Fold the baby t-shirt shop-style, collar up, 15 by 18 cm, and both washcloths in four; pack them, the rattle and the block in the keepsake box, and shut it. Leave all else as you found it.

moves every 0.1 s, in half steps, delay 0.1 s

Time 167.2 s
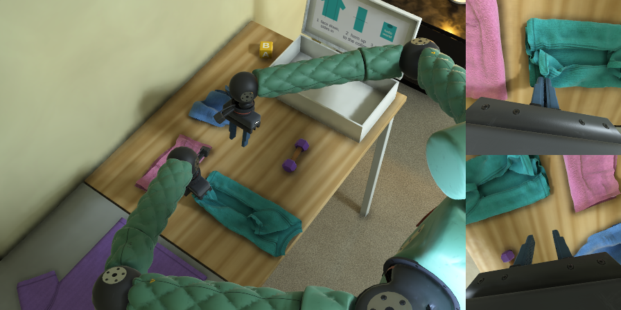C555 R491889542489599487422500563037e623826563 L460903501513598513572500431002e435801376

L489514489500486500500
L505514504
L515514512
L516512515
L516512515
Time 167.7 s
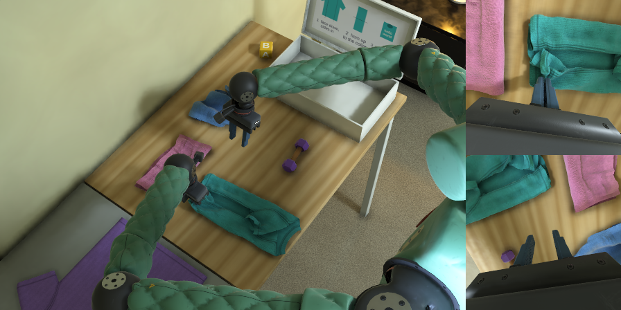C555 R491889542489599487422500563037e623826563 L459907500512598513578499437002e435804378

L514508514
L511506511
L507502505
hold
hold
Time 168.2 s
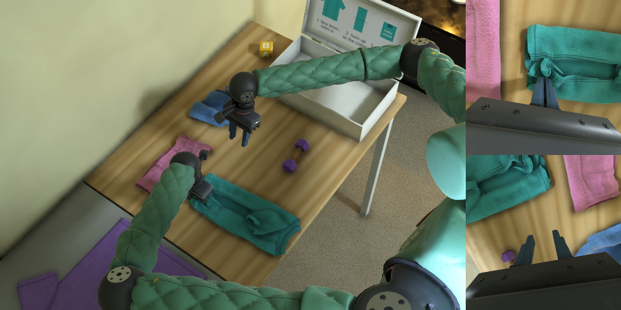C555 R491889542489599487422500563037e623826563 L462910504512598513578499437002e437805381

hold
L501498498
L501500498
L500504500
L500508500500500500512
L500508500
L501504498502500501520
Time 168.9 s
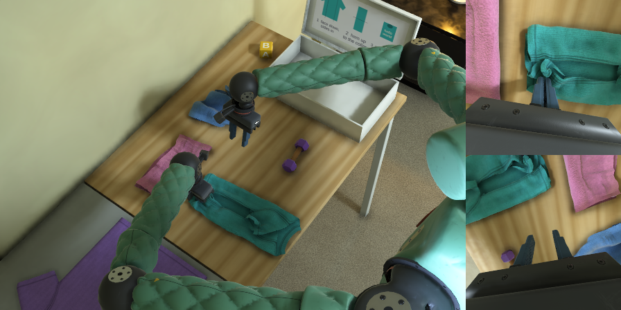C555 R491889542489599487422500563037e623826563 L461912504512598513578499437004e437806381

L499500497
L498498499500498500508
hold
L500498500500500500508
L498498499
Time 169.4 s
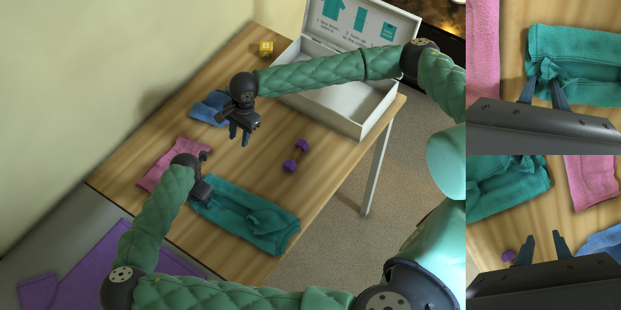C555 R491889542489599487422500563037e623826563 L461912504512598514578500437038e437807381

L498496499
L499492497
R500496496502498501500 L501488498
R496498494502496501500 L501486498
R492500488500492500500e472500494 L501476496e502492511
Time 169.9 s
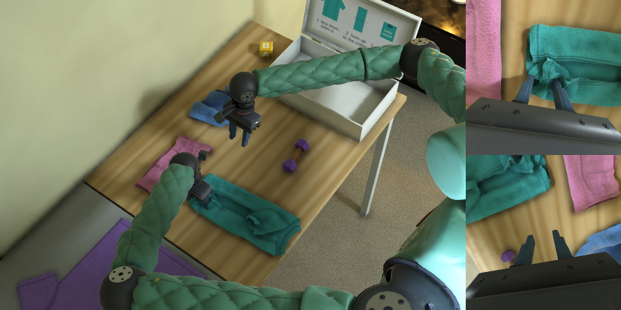C555 R491889542489599487422499562037e622826563 L461911505511598514578500437038e437806381

R486502480500488500500e464502493 L500466496
R474508468500488500500e452510486 L497454492500498500500
R459520452500492500500e436522477 L492452486500494500500
R447528443500496500500 L486454480500490500500
R445534442 L485468473500488500500
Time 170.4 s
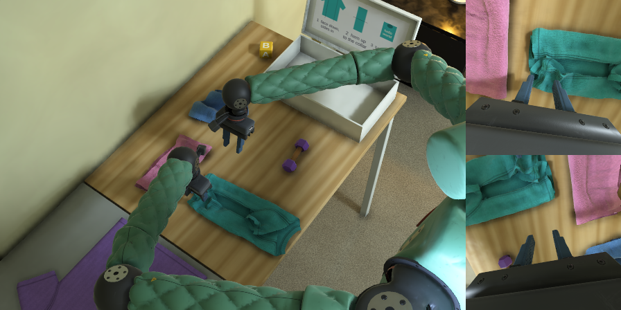C555 R483892534490599486417500556037e612828559 L459901503511598514580500440038e435800377

R454530452 L486480475500490500500
R466520465 L490488481500494500500
R481510482 L495494490
hold
hold
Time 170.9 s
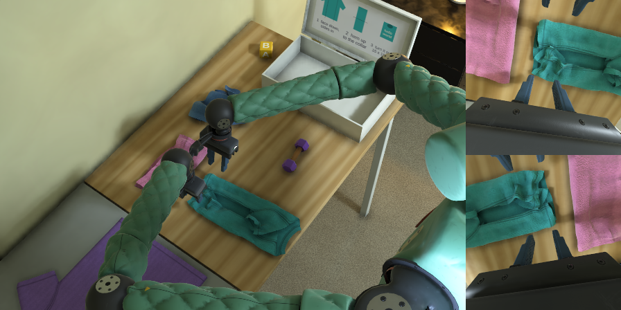C555 R474899525491599486417500556037e604832555 L456898499510598515583500444038e433798373

hold
hold
hold
L503498499
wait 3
R495506492 L505506504
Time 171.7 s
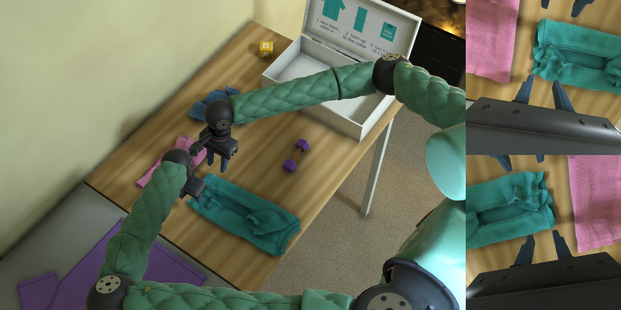C555 R474899525490599486417500556037e604832555 L457898499510598515583500444038e433798373

R489518485 L509518510
R483534478499498502500 L511534515503500499500
R483542483 L511544515e515534534
R488544487497500501500 L512546509e514532529
R496534494 L505534504e513528522
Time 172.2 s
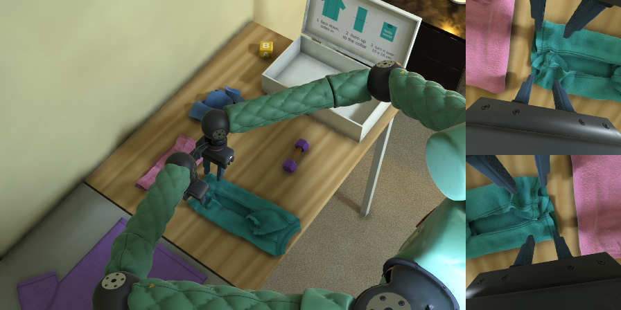C555 R470908521490598485417500555037e600837551 L459908502511598515583500444038e435804378

R503528499 L504526500e511530515
R503522499 L504522500e509524514
R501516498 L503518499e509520516
R501512498 L500510500e508514514
L501504498
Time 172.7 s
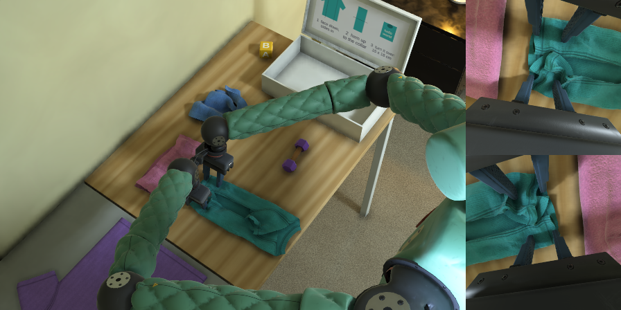C555 R470913521490598484417500555036e599839550 L459913502511598516583500444038e436807379

R503506499500500500495 L501502498500498500494
R503508497 L503502497
R506506496500500500490 L506502496500500500490
R508506495 L508502495
R508506495500500500493 L508502495500500500492
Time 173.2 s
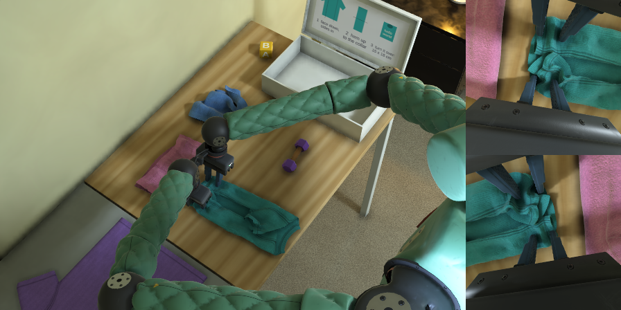C555 R470913521489598485417500555026e600839550 L460914502511598516583500445028e436807378

R511506494 L508502495
R510506495500500500494 L508502495500500500494
R511506494 L509502493
R508506495500500500493 L509502493501500498493
R512506492500500500493 L510502491499500497493
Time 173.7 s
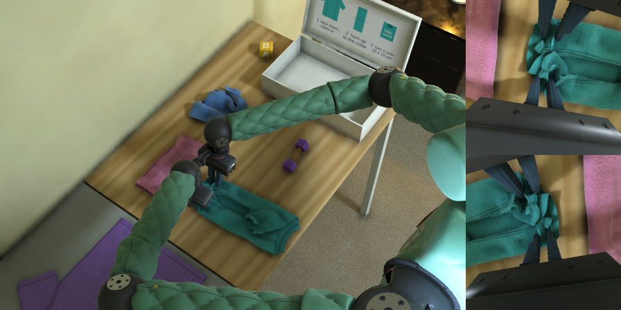C555 R472913520489598485417499555005e601840550 L461914501511598517583500445006e436807377

R514506492 L512502492
R511506494 L511502494
L508502497500500500500
hold
L503502497500500500495
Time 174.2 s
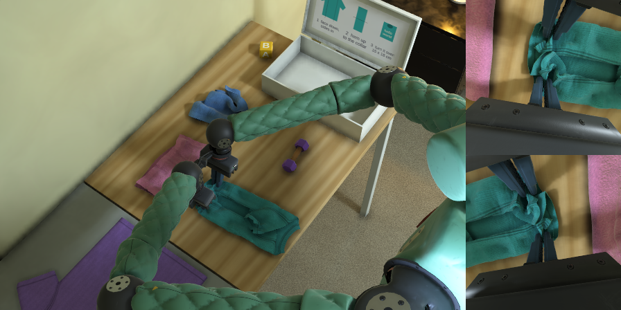C555 R473913519489598485417499555005e602840550 L462914500511598516583500445006e436807377

hold
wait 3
R508500495 L507494494
R512492492 L510486491
R518478488501500498495e499492504 L516472487
R524462483e501484509 L522458483
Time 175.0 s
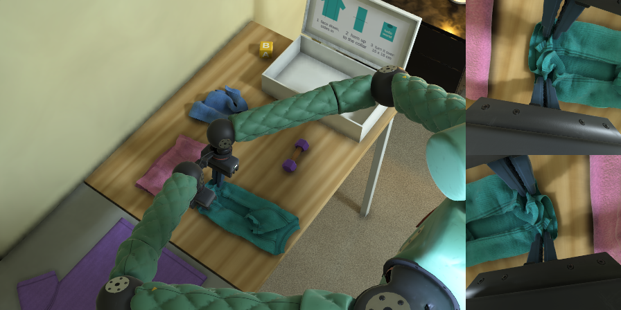C555 R474912518489598485417499555004e604839551 L463912499511598516583500445003e435806375

R529452481500500500500 L526452478
R531450480 L528452477e494480493
R532454478501500503500 L530454477501500503500
R533456481502500505500 L528456477502500505500
R536460480504500506500 L531460476504500506500
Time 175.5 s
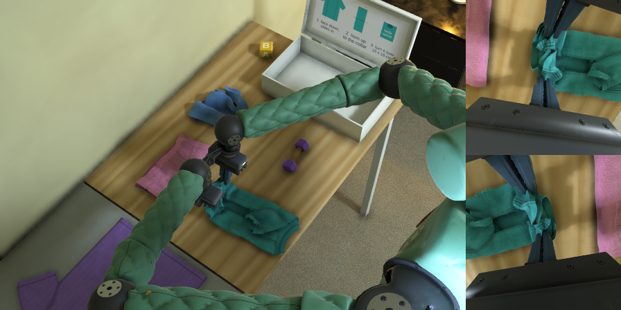C555 R482901513488598486417498555003e611835556 L470901494510598517583501445003e433799370

R536460480504500506500 L531460476504500506500
R531468482502500505500 L528468479502500505500
R522478487501500503500 L521478485501500503500
R511488494 L512488492
R503494497
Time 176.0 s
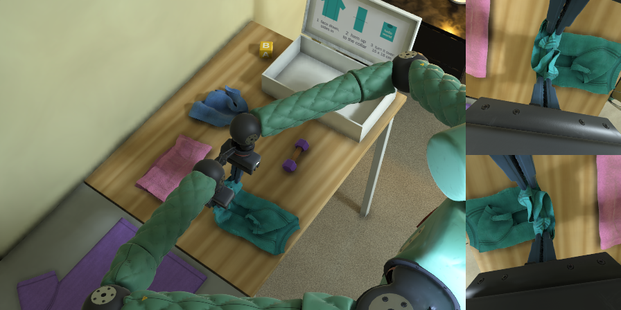C555 R489893509484598488417493555003e617833558 L476893489506598520583506445003e432796366

hold
hold
hold
hold
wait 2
R508492495501500503500 L508492495501500503500
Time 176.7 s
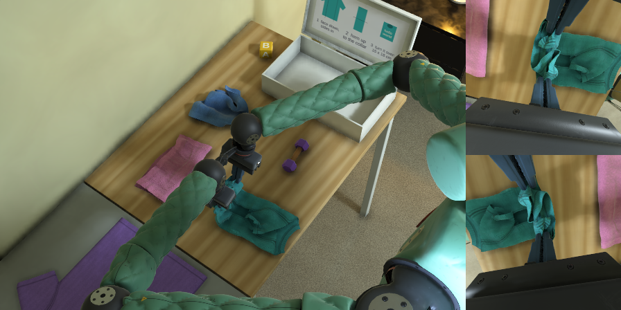C555 R489893509484598488417493555003e617833558 L476893489506598520583506445003e432796366

R520484488503500503500 L518484488502500505500
R533476481504500506500 L530476479504500506500e498488499
R542474475505500508500 L538474474505500508500
R548482471507500509500 L542480469507500509500
R548492469507500509500 L545492468507500509500
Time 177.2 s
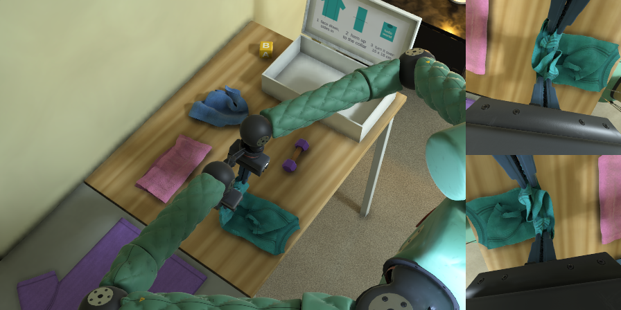C555 R496889505479597491417487555003e624833560 L483888484500597523583512445003e431794363

R548500469507500509500 L544500470507500509500
R547504469506500511500 L545504472506500511500
R548510469506500511500 L546508471506500511500
R547514469507500509500 L547514469506500511500
R543522472505500508500 L544522470505500508500e506526507
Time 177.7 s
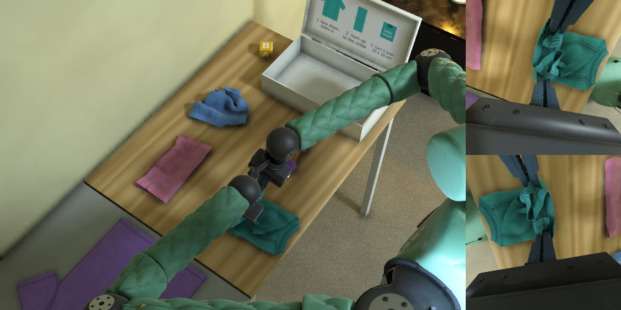C555 R510891496469595498419475554003e636835560 L495890476491595530581525447003e432799361

R539528472505500508500 L541528473505500508500e507530509
R538534474505498508500 L538532474505500508500e508534507
R537536476505500508500 L536536473505500508500
R535536475505500508500 L535538475505500508500
R533538476505500508500e523518490 L533538476505500508500
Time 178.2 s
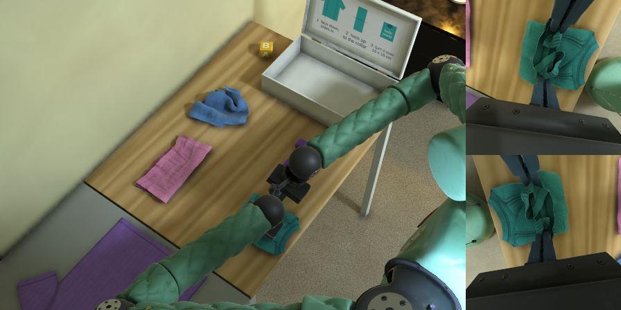C555 R519900490462593502421467552003e645841557 L505899469484593534579533448003e434808363

R530536479506500507500 L530536479505500508500
R524532483506500507500 L524530483506500507500
R517522489 L518522488
R512514492 L510514491501500503500
R504504495 L504506495
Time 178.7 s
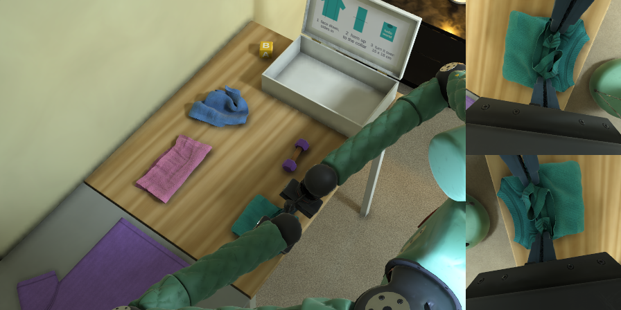C555 R525907487458591505423461551003e650844555 L511906466480591537577538449003e437816363

R501500498502500501500
hold
R501498498
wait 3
L499498497
hold
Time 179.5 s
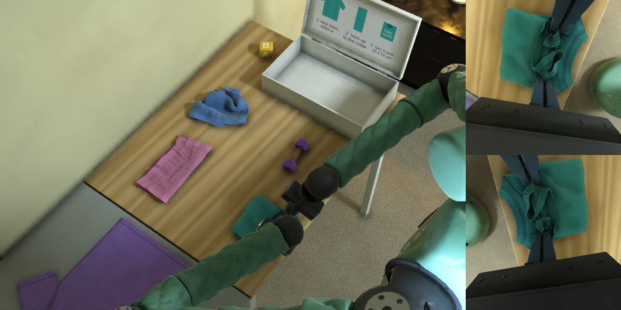C555 R525908486458590506423461551003e650844555 L511907466479591537577538449003e437817363

hold
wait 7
R501498496496500494515 L504498500498500495515
R503500497492500488517 L506500500494500489517e496484509
R503500497491500486500 L506500500491500486500
R507500494489500483506 L509500499488500482516
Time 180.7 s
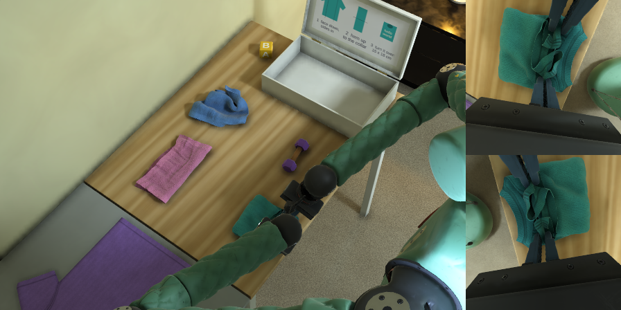C555 R525908486463593502421467552020e648843556 L511907466484593534579533448019e436814364

R507500492488500482500 L510500495488500482500
R507500492488500482504 L508500495488500482504
R509500493488500482500 L509500493488502480500
R513500490488500482500 L512500492488500480500
R515500489489500483500 L515500489491500484500
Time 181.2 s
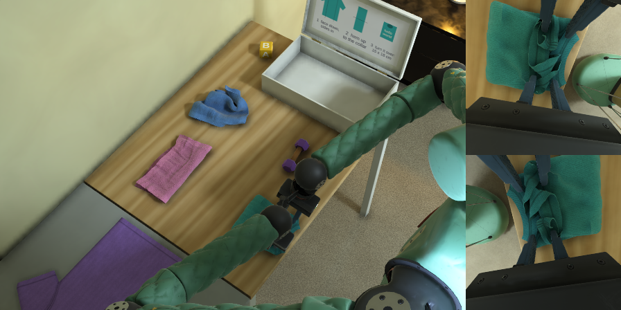C555 R527909485478597492417486555029e644842557 L514908465500597523583513445029e435812364

R518502486492500486500 L518500486492500488500
R521500485494500489500 L522500483493500491500
R524500483495500492503 L524500483495500492503
R524498483496500494500 L524500483496500494500
R524500483 L524500483497500497500
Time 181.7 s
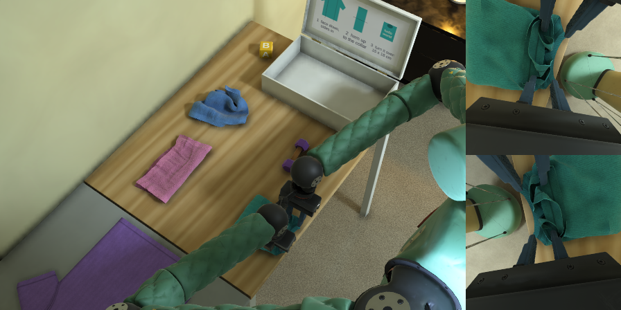C555 R532910482488598485417498555032e645842556 L519909462510598517584501445029e435813363

R522500483 L523500485
R522498483 L521498485e500502504
R521494489 L521492478e499498502
R522486498 L521486474
R521472506 L513472473
